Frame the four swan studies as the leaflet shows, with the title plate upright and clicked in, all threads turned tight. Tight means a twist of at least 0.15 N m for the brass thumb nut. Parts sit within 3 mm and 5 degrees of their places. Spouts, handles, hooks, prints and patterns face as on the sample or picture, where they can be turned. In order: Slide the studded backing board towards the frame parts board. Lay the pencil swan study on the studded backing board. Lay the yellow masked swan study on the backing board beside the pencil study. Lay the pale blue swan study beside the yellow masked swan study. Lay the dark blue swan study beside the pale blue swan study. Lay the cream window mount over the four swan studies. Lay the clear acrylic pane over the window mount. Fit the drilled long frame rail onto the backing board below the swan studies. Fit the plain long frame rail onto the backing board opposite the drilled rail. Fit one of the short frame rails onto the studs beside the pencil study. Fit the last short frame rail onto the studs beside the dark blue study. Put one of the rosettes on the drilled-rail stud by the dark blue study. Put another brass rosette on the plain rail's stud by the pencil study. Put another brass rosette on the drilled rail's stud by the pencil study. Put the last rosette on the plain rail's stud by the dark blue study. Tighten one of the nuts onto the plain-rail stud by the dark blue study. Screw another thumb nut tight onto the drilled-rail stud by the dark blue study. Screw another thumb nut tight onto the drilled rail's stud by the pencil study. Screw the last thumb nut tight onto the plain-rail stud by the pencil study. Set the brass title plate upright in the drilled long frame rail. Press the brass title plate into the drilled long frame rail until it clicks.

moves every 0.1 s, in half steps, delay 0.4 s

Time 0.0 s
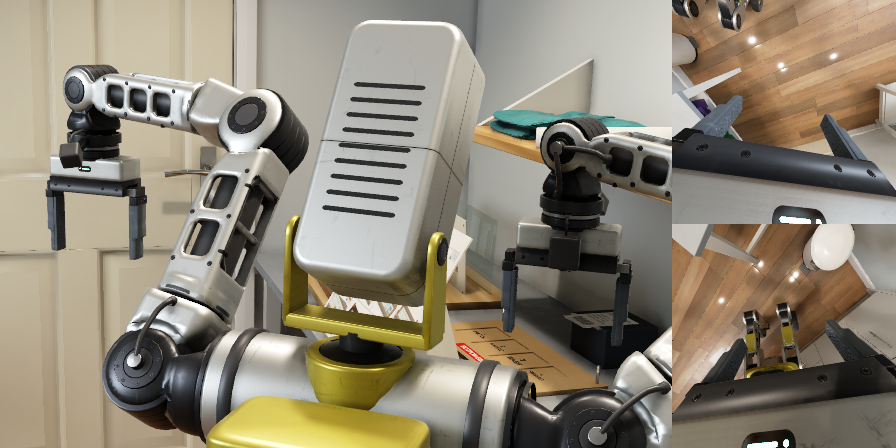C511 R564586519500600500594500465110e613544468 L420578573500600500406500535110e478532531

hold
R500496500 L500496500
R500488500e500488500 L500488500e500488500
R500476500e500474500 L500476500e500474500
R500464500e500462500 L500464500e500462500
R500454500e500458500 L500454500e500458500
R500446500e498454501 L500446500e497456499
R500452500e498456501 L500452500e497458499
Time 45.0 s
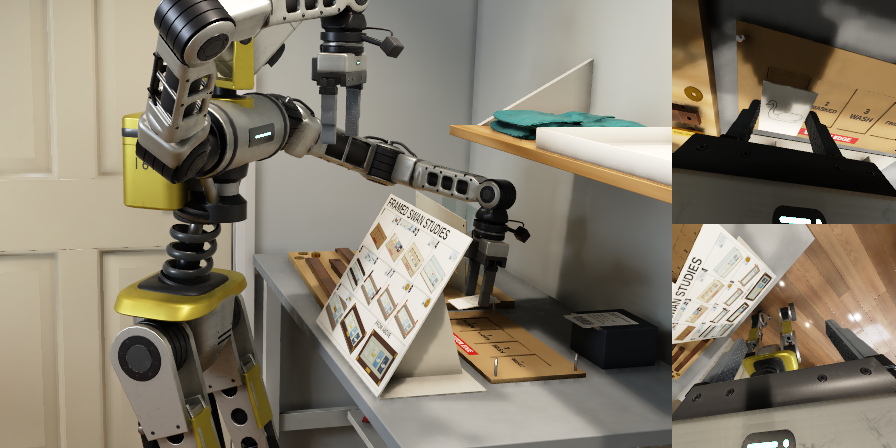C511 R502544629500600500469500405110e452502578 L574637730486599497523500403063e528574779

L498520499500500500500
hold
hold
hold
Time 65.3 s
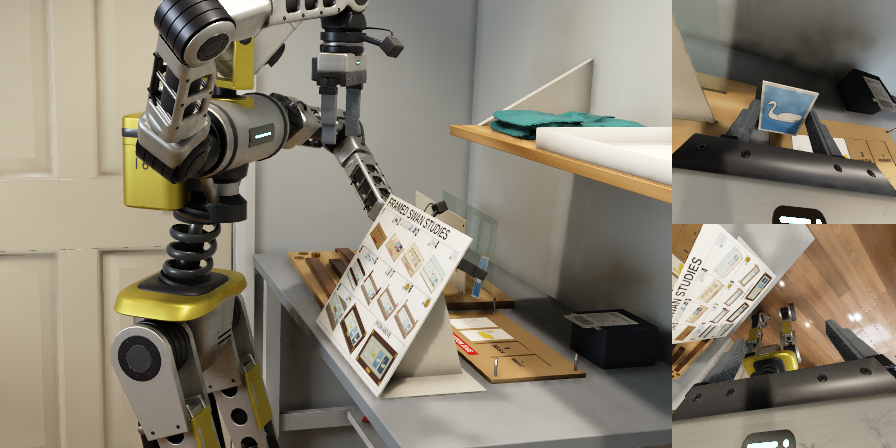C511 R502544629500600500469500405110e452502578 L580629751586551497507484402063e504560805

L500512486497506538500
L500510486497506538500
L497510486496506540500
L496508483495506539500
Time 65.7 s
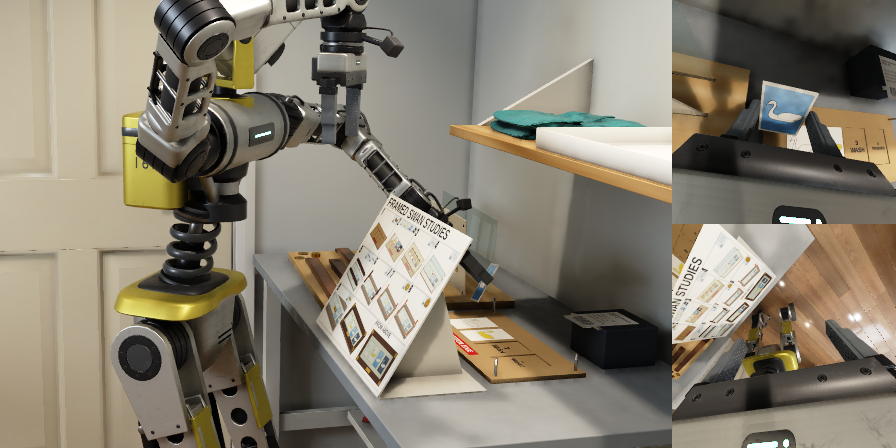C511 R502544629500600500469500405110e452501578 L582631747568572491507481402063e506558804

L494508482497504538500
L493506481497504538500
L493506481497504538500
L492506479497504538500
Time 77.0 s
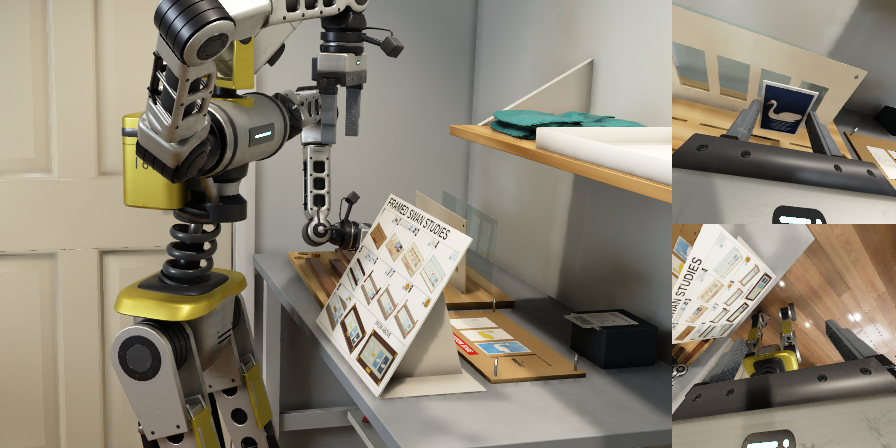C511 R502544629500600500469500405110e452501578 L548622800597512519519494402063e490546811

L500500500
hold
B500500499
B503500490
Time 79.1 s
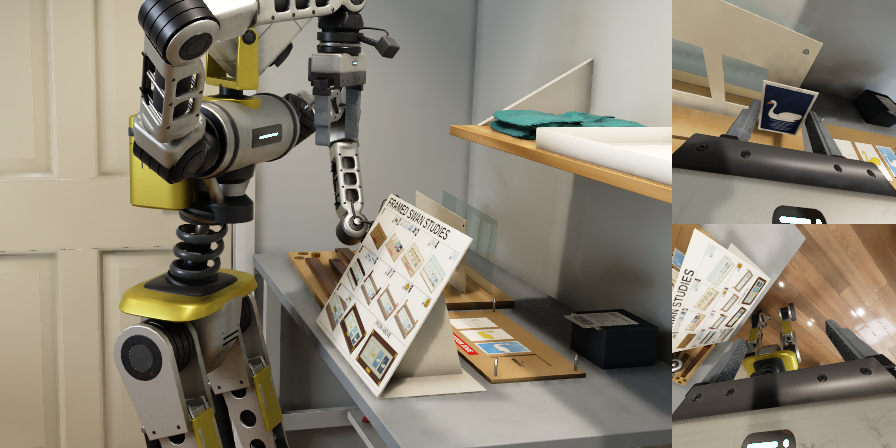C511 R501544624500600500462500407110e447502576 L565625774595531508512488401063e502546806

L526514441491506534500
L525514443490506536500
L524514442490506536500
L523516444493506535500
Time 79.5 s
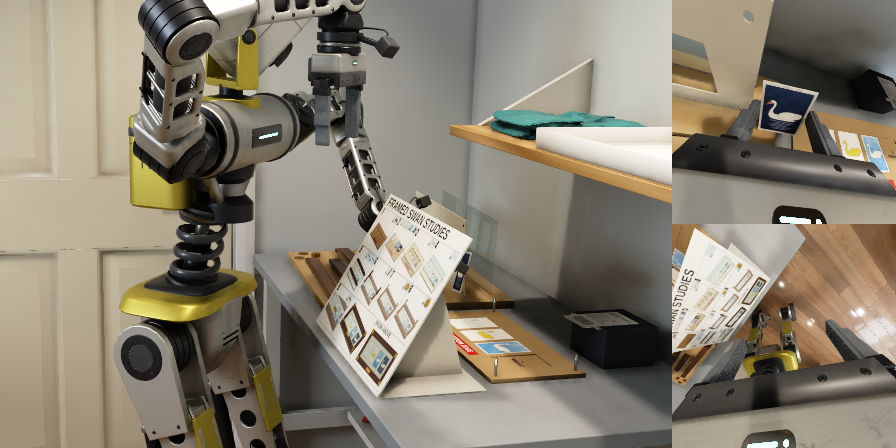C511 R500544624500600500462500407110e447501576 L572629760584554502512484402063e504548805

L521514443493506535500
L521514443493506535500
L519512442493506535500
L517512441492506537500
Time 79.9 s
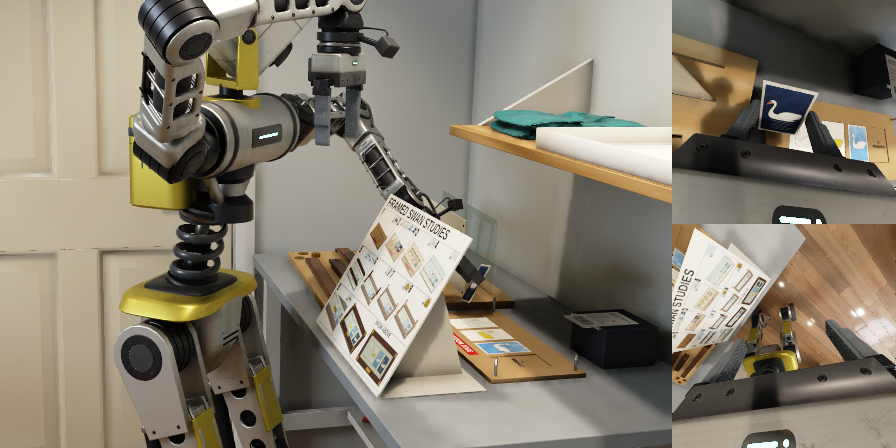C511 R500544624500600500462500407110e447501576 L578632747567574494513480403063e510552803

L518510440494508537500
L517510437495508536500
L517510432496506534500e560520437
L517508430496506534500
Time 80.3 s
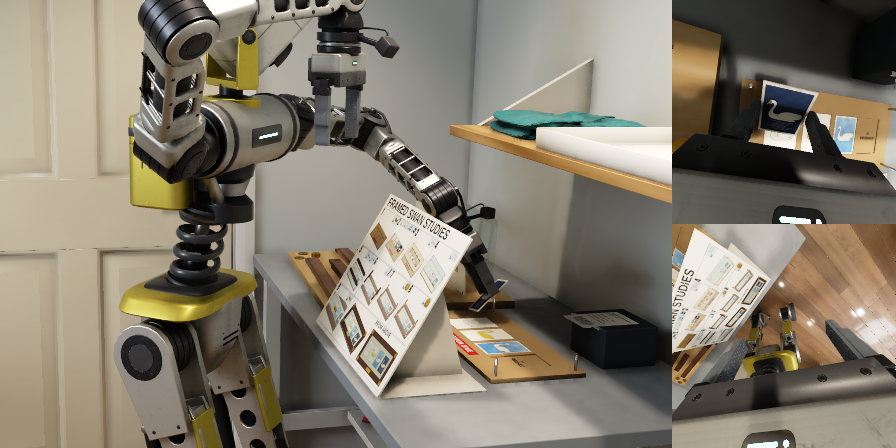C511 R501544624500600500462500407110e447501576 L583635735546588487513479403063e519559797

L515506424498504535500
L511506418499504536500
L509504410503504533500
L508502403505502530500
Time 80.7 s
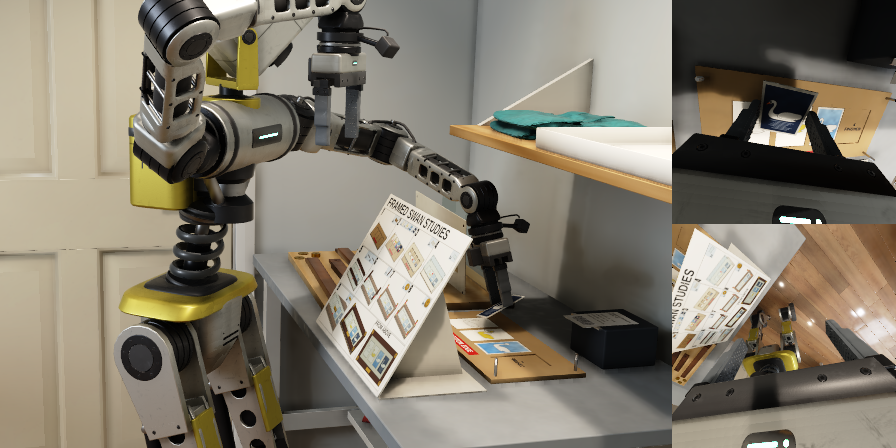C511 R501544624500600500462500407110e447502576 L587637721520596481514478403063e531564785

L501500399508498523500
L496496401513496514500
L490494411517494507500
L489494422516494499500
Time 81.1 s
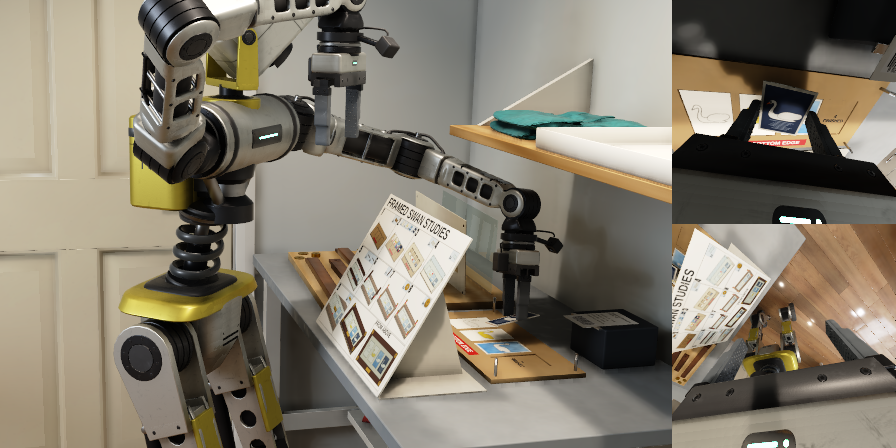C511 R501544624500600500462500407110e447502576 L590638703494598481516482403063e544569764

L490496443514496496500
L493496462510498494500e501488460
L496498482
hold
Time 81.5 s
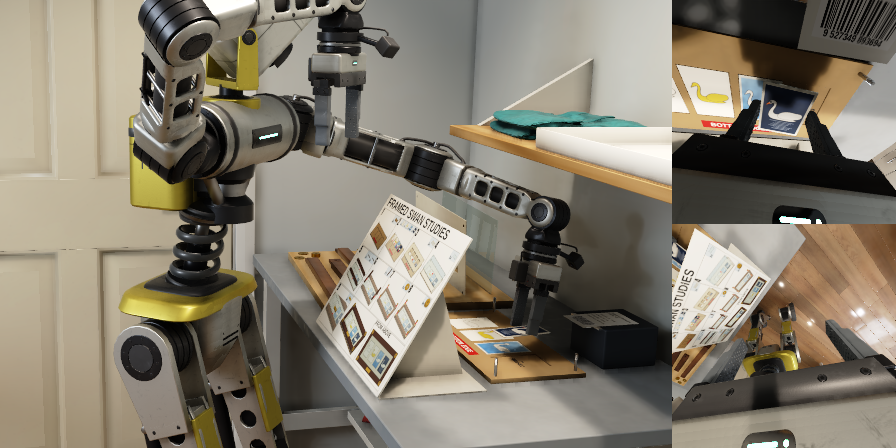C511 R501544624500600500462500407110e447502576 L589637682482598489520493402063e549570739

hold
hold
hold
L498500499502498501500
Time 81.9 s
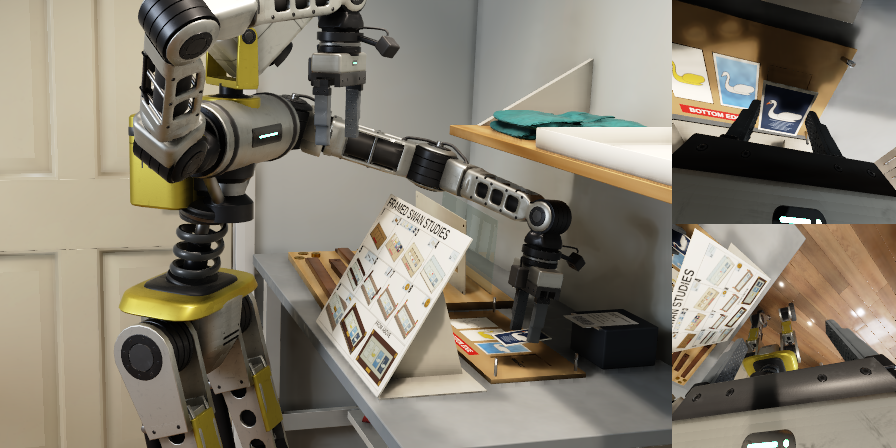C511 R500544624500600500462500407110e448501576 L587636673485599496522500402063e549568729

hold
L500500500500500500500
hold
hold
hold
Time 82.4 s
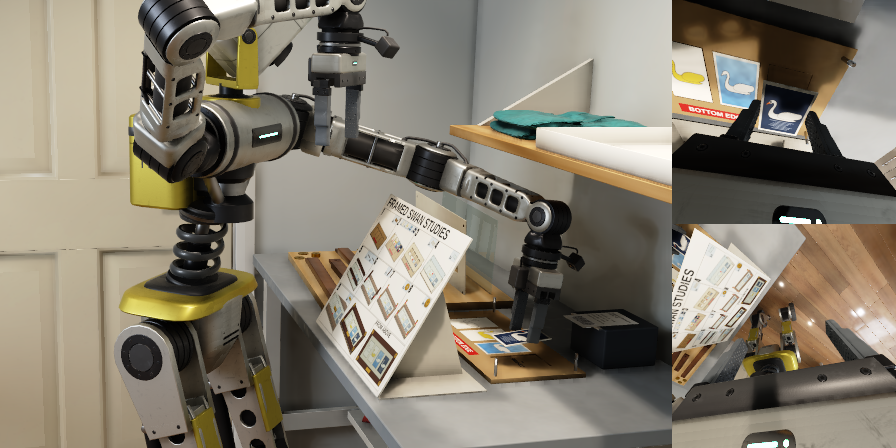C511 R501544624500600500462500407110e447501576 L587636673485599497523500403063e549568729

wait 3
L502518501
L502536501499500502500
L500544500
L501542498499500502500
L500532500
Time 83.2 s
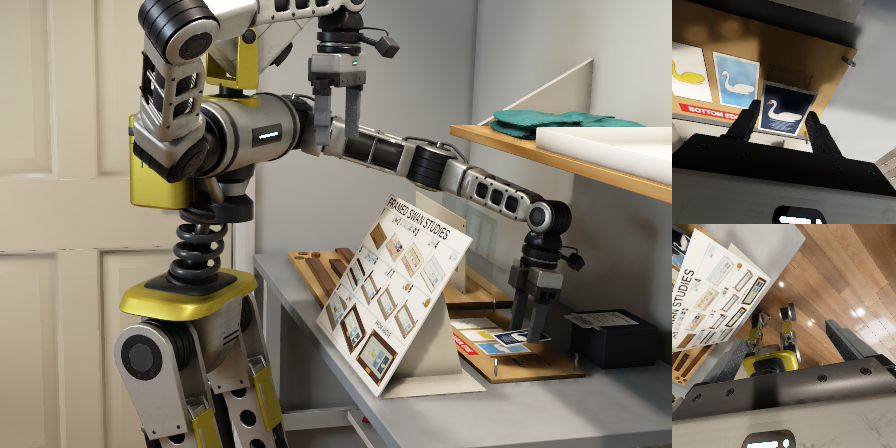C511 R501544624500600500462500407110e447501576 L587636673485599496522500403063e549568729

L498520499
L500508500
hold
hold
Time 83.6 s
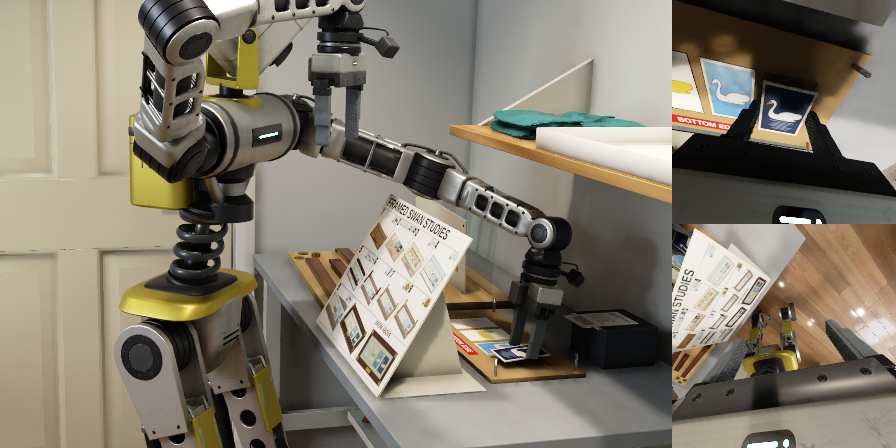C511 R501544624500600500462500407110e447501576 L587645673483599496522500403063e548573726

hold
hold
L502500501500498500500
L504500500
L504500500
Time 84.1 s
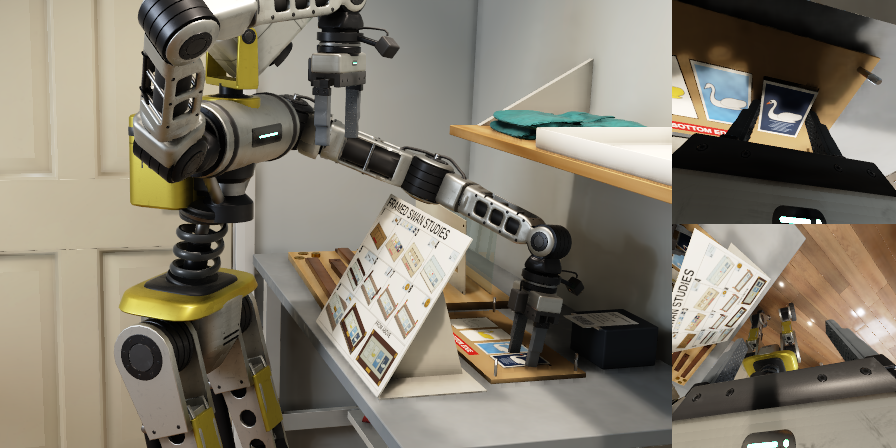C511 R500544624500600500462500407110e447501576 L587647673483598496522500403063e547574725

L503500499
L504500500
L504500500500498500510
L502500501500498500509
hold
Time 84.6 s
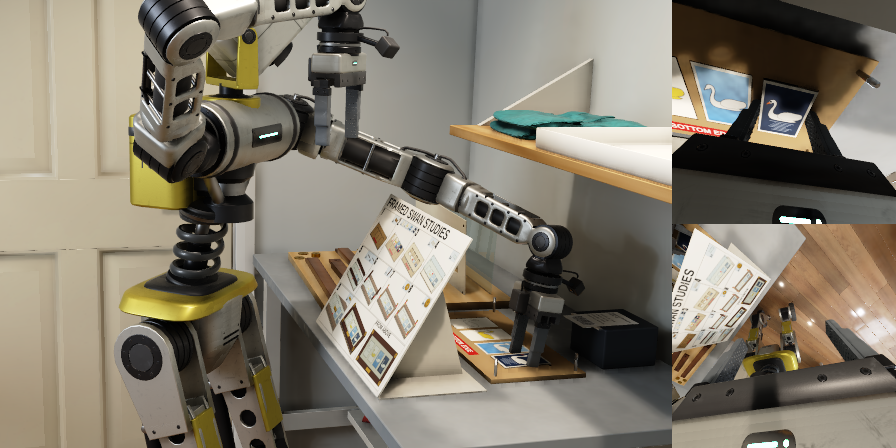C511 R501544624500600500462500407110e447501576 L588647673483598496523500403063e547574724

hold
hold
hold
hold
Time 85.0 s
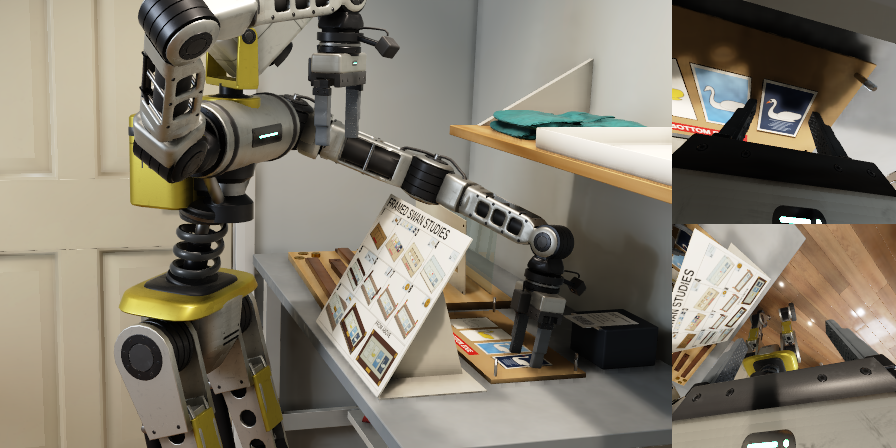C511 R501544624500600500462500407110e447501576 L588647673483598495524500403072e547574723

hold
L502478501
L499458506499498502500
L483452527496492507500
L461456548494484515522e508488592
L453460550494478520500e504486590
L454462539495474522518
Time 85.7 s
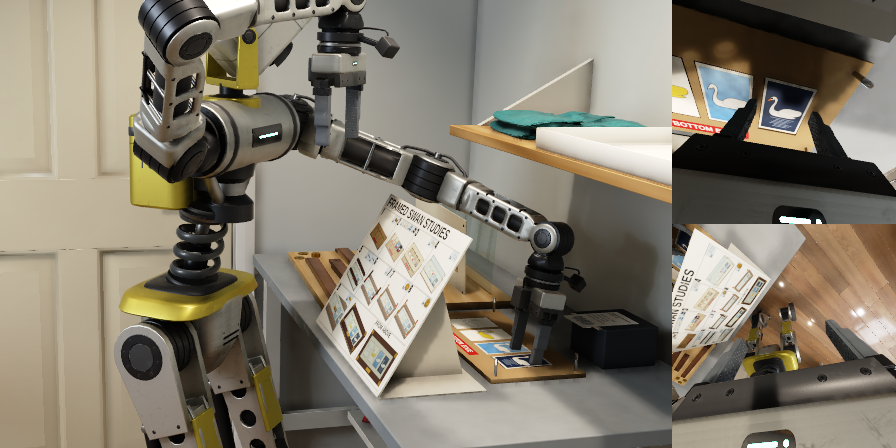C511 R501544624500600500462500407110e447501576 L589644673483598495524500403072e547573724

L462466521498470521500
L469470504500468521500
L476478490503468520500
L486482479504468518500
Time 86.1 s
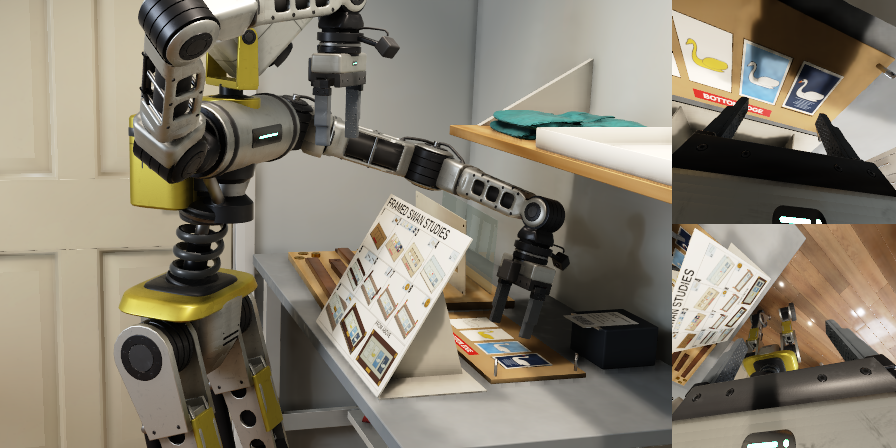C511 R501544624500600500462500407110e447502576 L581635682474596489537499407101e549570741

L493486467508468515500
L498488461510468515500
L503492456512468511500
L507496456513468509500
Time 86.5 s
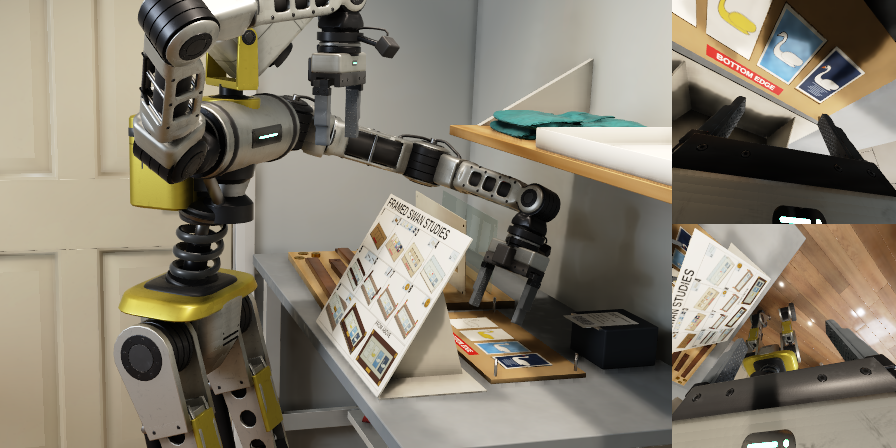C511 R500544624500600500462500407110e447502576 L575629683464591482557507418101e549569747

L510502455515468506500
L512506456516468504500
L514510460518468500500
L518512466517468498500
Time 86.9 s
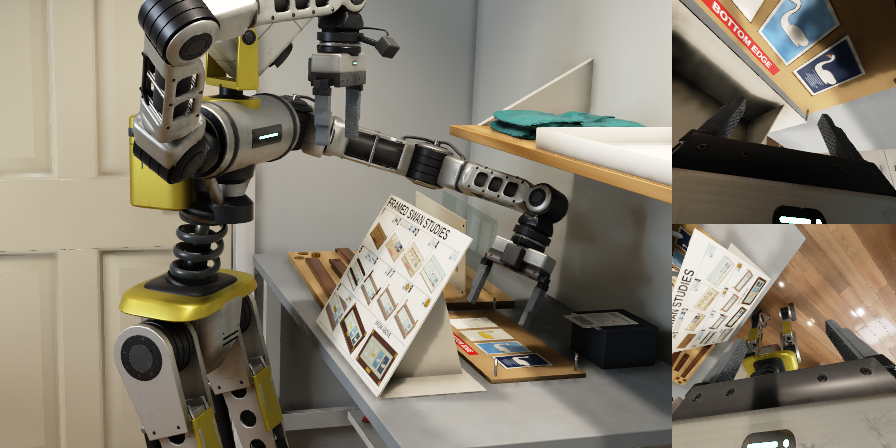C511 R501544624500600500462500407110e447502576 L575627674460589480574519436101e549569740

L518516474518470496500
L517518480517470493500
L516522486516470490500
L516524495517470489500
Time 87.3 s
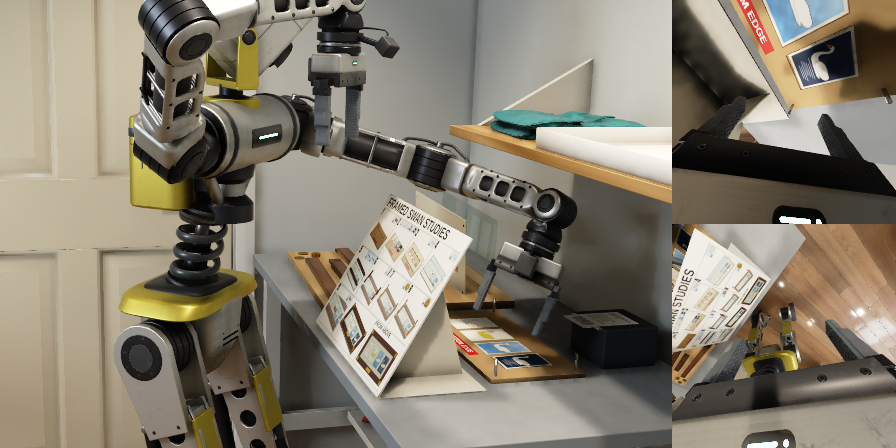C511 R501544624500600500462500407110e447502576 L577628665462591482587528459101e549569729

L515526506518470487500e500496500
L515528515516472483500
L515530524514472482500
L513532532515474481500
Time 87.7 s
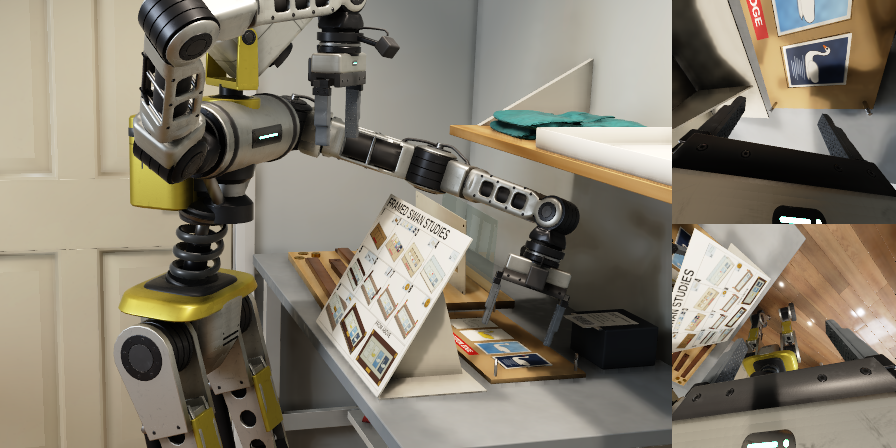C511 R501544624500600500462500407110e447502576 L581632661471595486595527483101e548568721

L510530537513476480500
L507526538510480481500
L507520531507484486500
L505512521505490491500
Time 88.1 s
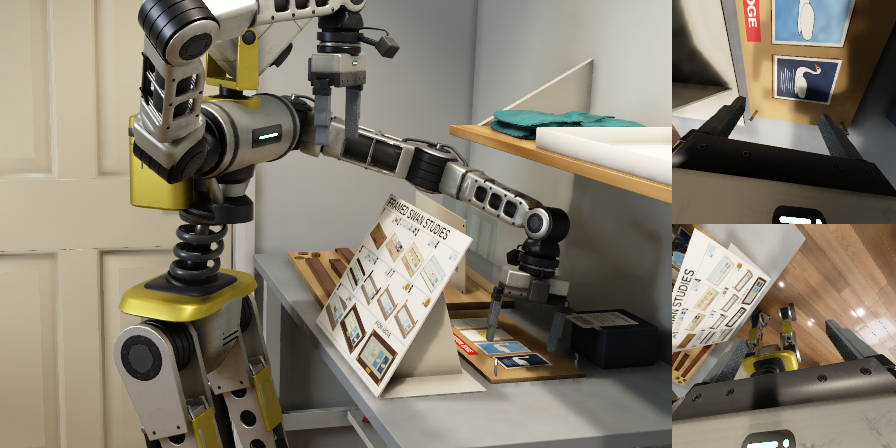C511 R501544624500600500462500407110e447502576 L584639665485599493599515507101e549569723

L502506510
L498502504501498498500
hold
hold
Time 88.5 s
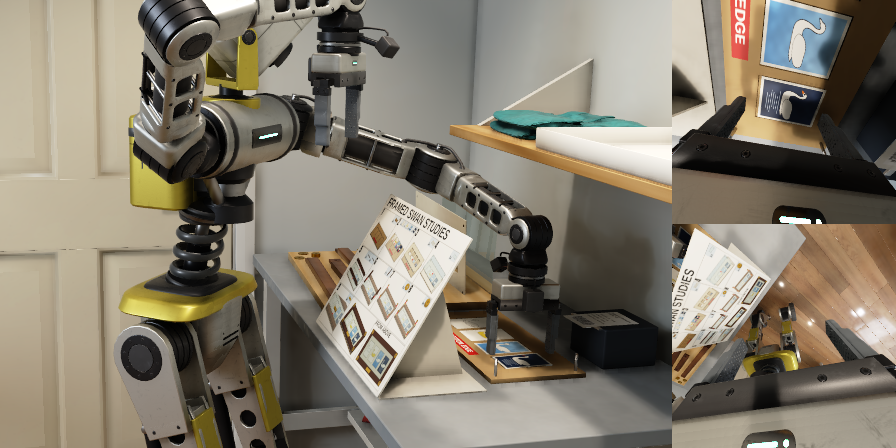C511 R501544624500600500462500407110e447502576 L586644672498600499598502521101e549570731

L502506501
L502512501
L503516499
L501516498
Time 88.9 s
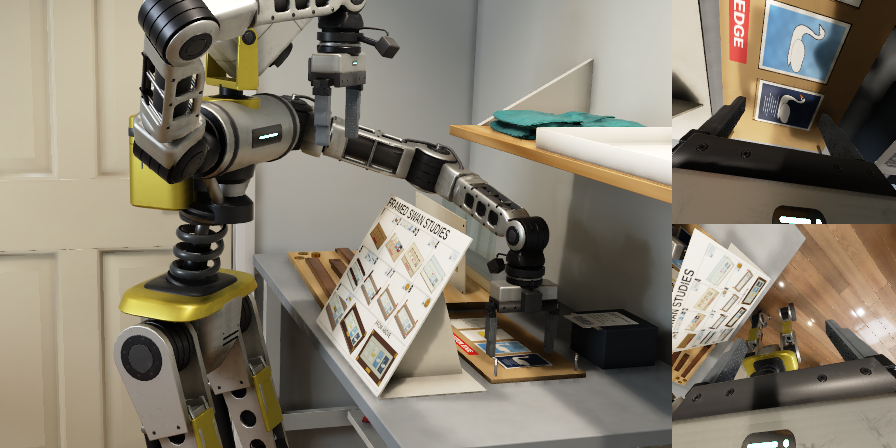C511 R501544624500600500462500407110e447502576 L586644673500600500597500523101e549570732

hold
L500502500
hold
L500500500500500500485
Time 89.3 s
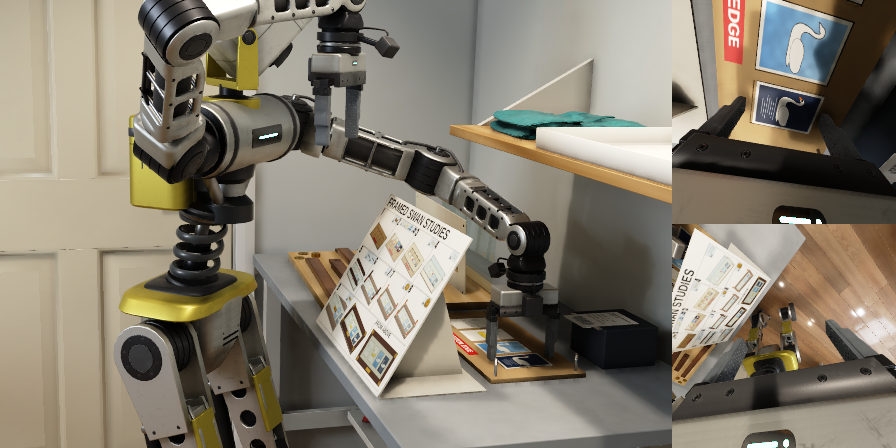C511 R501544624500600500462500407110e447502576 L586647673500600500597500523101e549571731

hold
L500500500
hold
hold
hold
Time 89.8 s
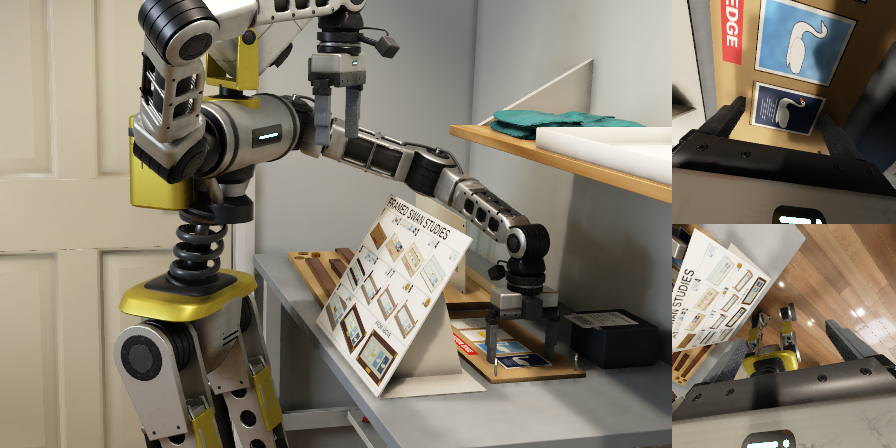C511 R501544624500600500462500407110e447502576 L586648673500600500597500523093e549571731

L500500500500500500521
hold
hold
hold
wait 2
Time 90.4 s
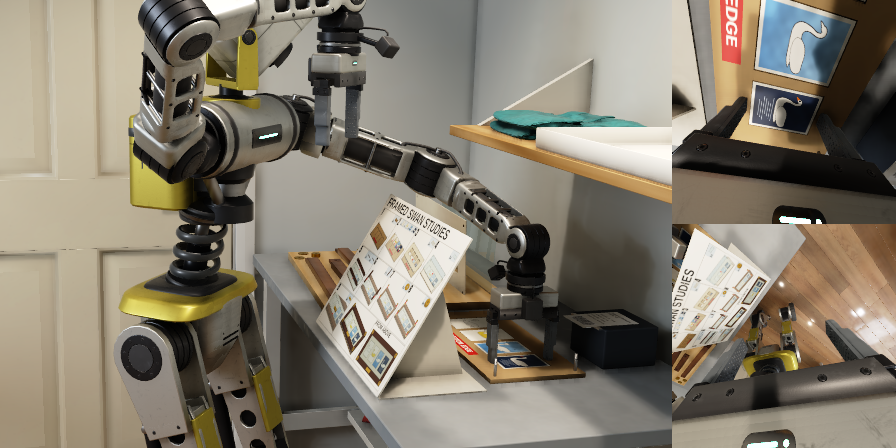C511 R501544624500600500462500407110e447502576 L586648673500600500597500523107e549571731

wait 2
L499480502498498499500
L499464506494494499500
L496470516484486501500e505482555
L491488527477480501460e498494576
L485494542473476499460
L477492556473476499460
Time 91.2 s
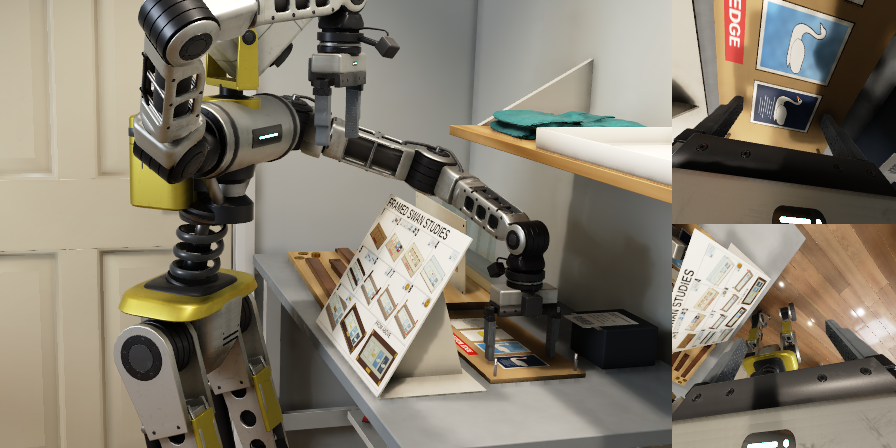C511 R501544624500600500462500407110e447502576 L586645673500600499597500524107e549571732

L468490574477478497472
L459492587484482496500
L454494596490490497500
L452494599496498498500
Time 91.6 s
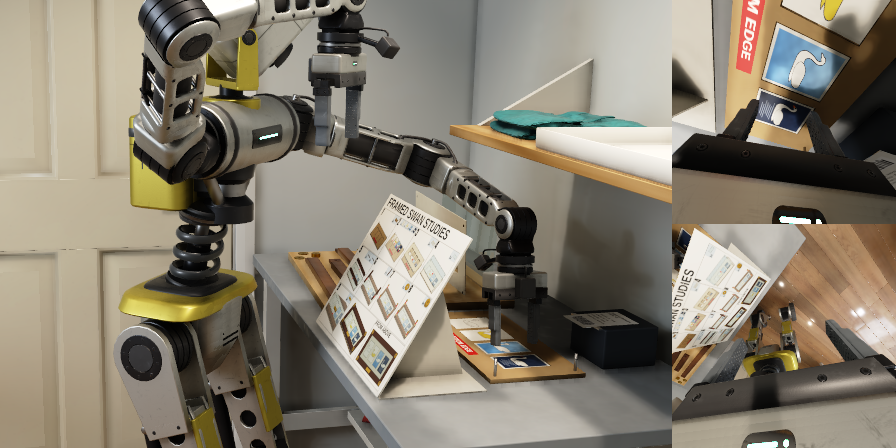C511 R501544624500600500462500407110e447502576 L584642680502598482592505538067e549569748

L452494599505506498500
L451496601512512499500
L452498604515518501500
L454496605520522501500
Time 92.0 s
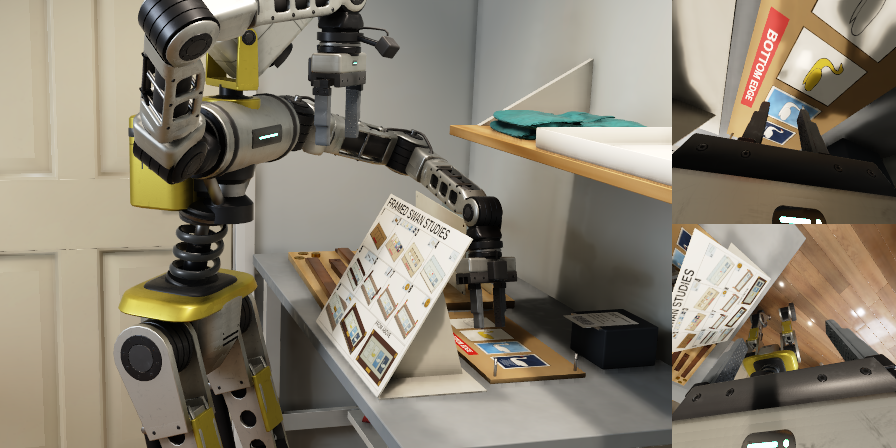C511 R501544624500600500462500407110e447502576 L575640699507596472588507547039e539567773

L458496602524524501500
L462496598526526502500
L468496591528526503500
L471496584529526501500
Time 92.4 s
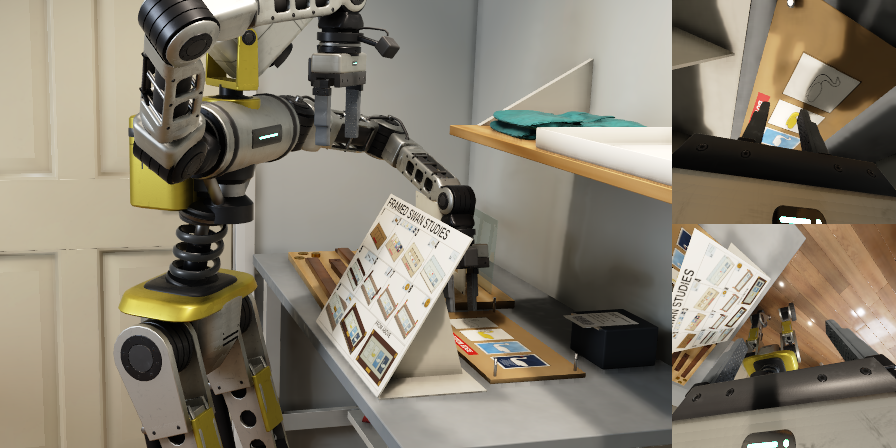C511 R501544624500600500462500407110e447502576 L564639722506598479592503538039e528561790

L476496580527528501500
L479496575527528501500
L482496572528526499500
L485496567528526499500
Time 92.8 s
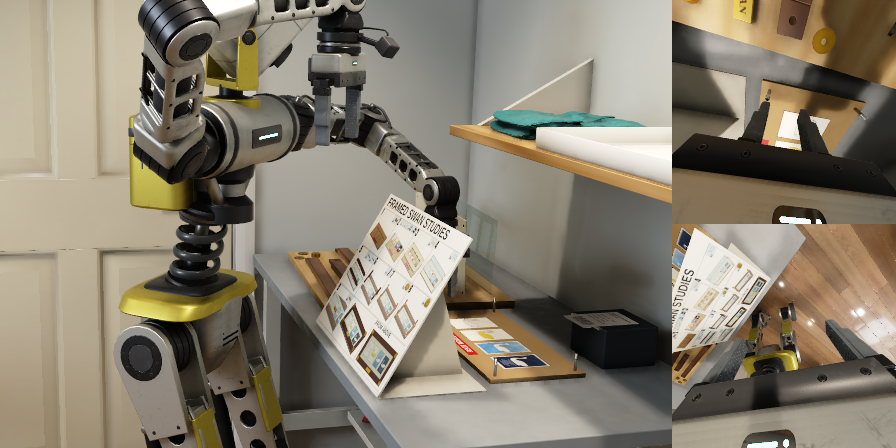C511 R500544624500600500462500407110e447502576 L556638742502600498598498520039e518556798

L489494564529526497500
L490494562527526496500
L491494561527526496500
L492494559528526494500
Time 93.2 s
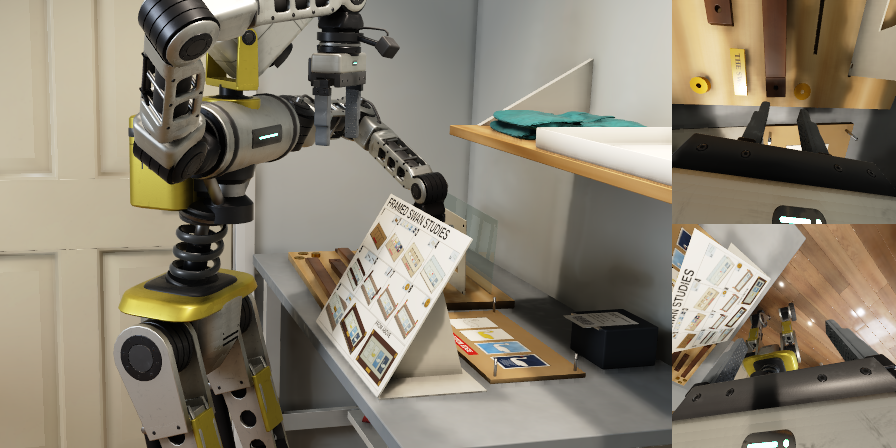C511 R501544624500600500462500407110e447502576 L552637759505598517600496499039e512553802

L494494555526526493500
L496494554526526493500
L499494554525526491500
L500494552525526491500
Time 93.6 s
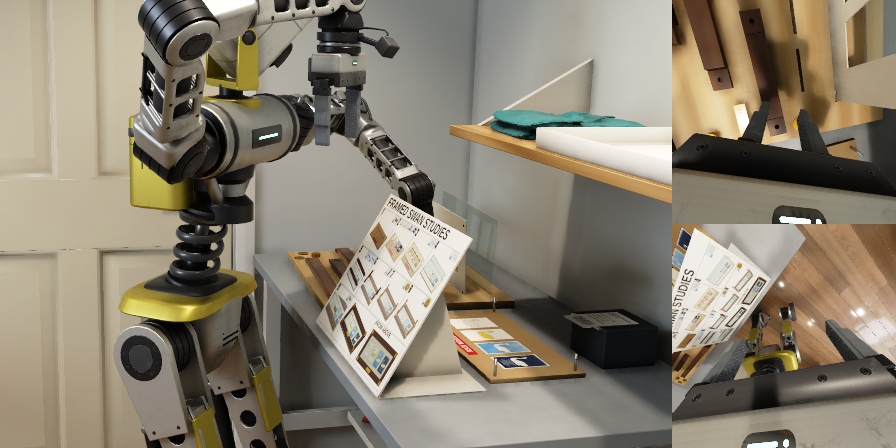C511 R500544624500600500462500407110e447502576 L550635772513593535597495478039e507550804

L502492548523528490500e476488508
L502492548524528488500e473488508
L503492547524526485500
L504492545521526486500
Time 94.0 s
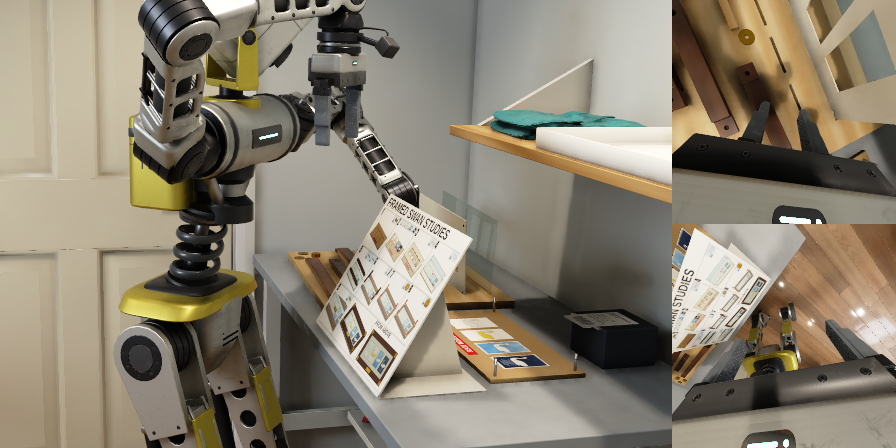C511 R501544624500600500462500407110e447502576 L549634784526583549591496458039e502547806

L505490541521528486500
L505490541520530483500
L507492542518528482500
L508492540518528482500
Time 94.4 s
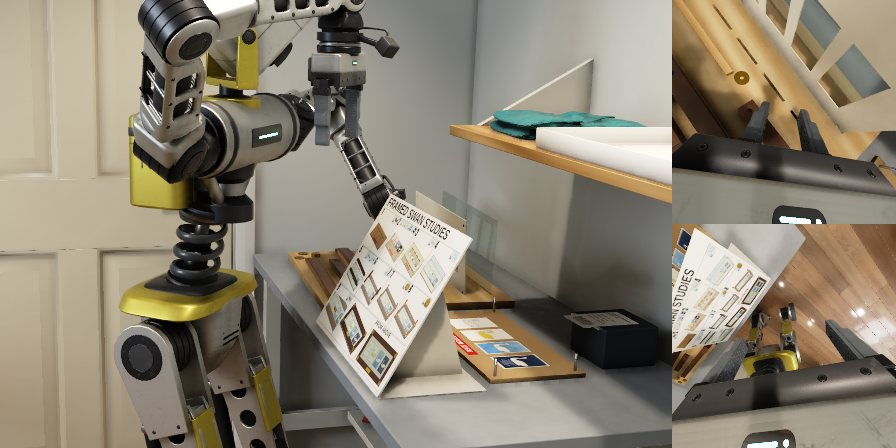C511 R500544624500600500462500407110e447501576 L550633794544571555580497440039e497544807

L510490537517528480500
L509490534516530479500
L509490534513530480500
L509490534513528480500
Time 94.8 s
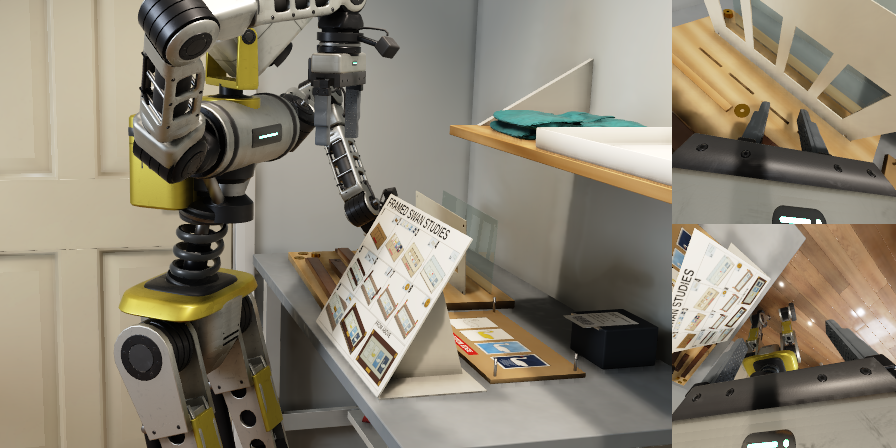C511 R500544624500600500462500407110e447501576 L551631803563557553565498424039e493540808

L508490531511528479500
L510492528509530478500
L508492527508528480500
L508492524508526481500
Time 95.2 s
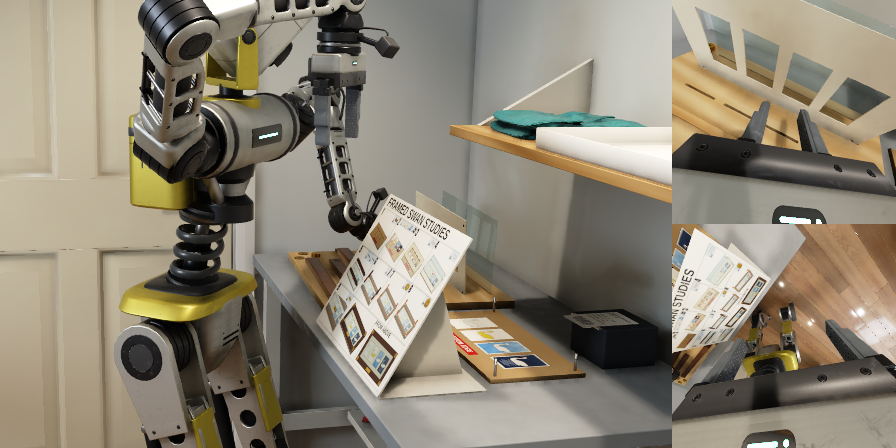C511 R500544624500600500462500407110e447501576 L553629811581540542547499412039e493539808

L506494519506518485500
L503496511503512490500e518514496
Le516506495
L499498502501502498500
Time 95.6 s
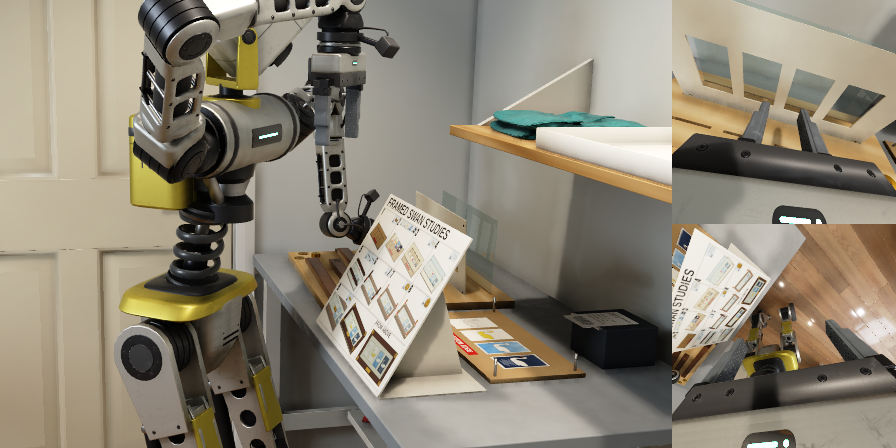C511 R501544624500600500462500407110e447501576 L555627818594524526527499404039e496541807

L500500500
hold
hold
L514502503
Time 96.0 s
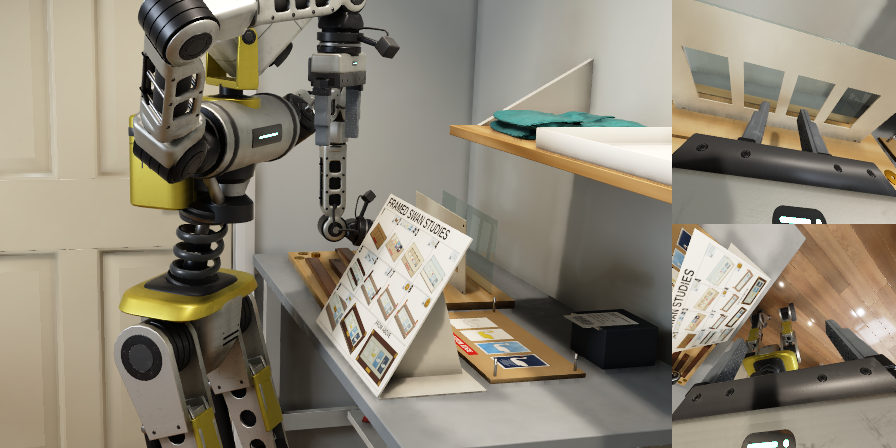C511 R501544624500600500462500407110e447502576 L555626820597518518519500402039e499544806

L527504505
L537508506
L541508508
L537506508
L525504504
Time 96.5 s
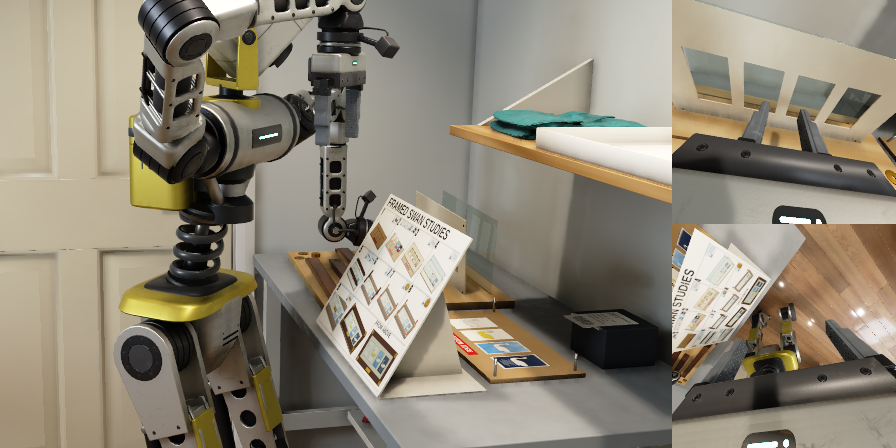C511 R500544624500600500462500407110e447502576 L556626820597517518519500402039e500545806

L512502502
hold
hold
L500500500500500500471
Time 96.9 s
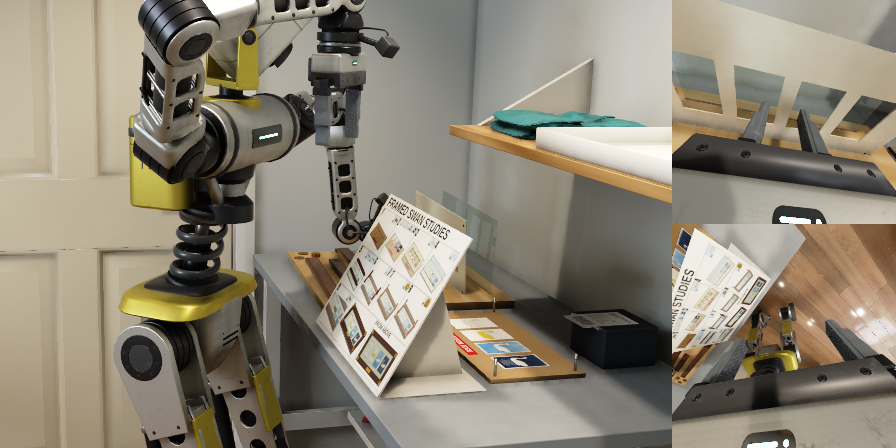C511 R501544624500600500462500407110e447502576 L564628822597517518519500402039e502547806

hold
hold
hold
hold
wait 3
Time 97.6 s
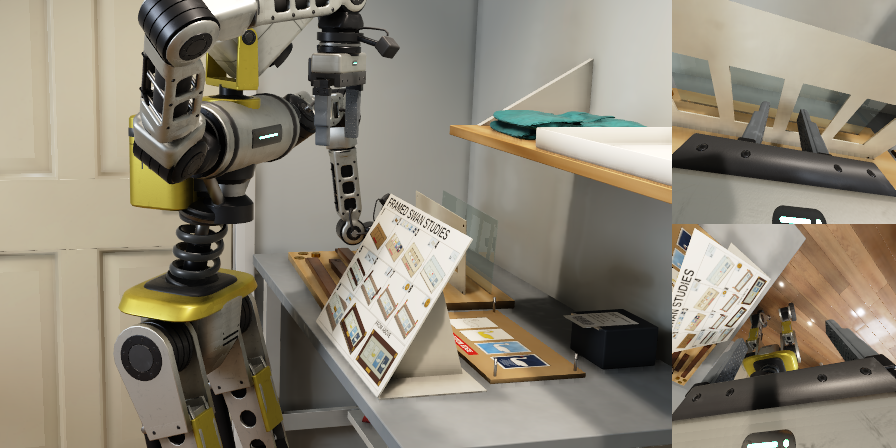C511 R501544624500600500462500407110e447502576 L566628822597517518519500402039e502547806

L498482499
L496464498
L488452498
L478452495502500501500e459452505
L467462494498500508500e451446503
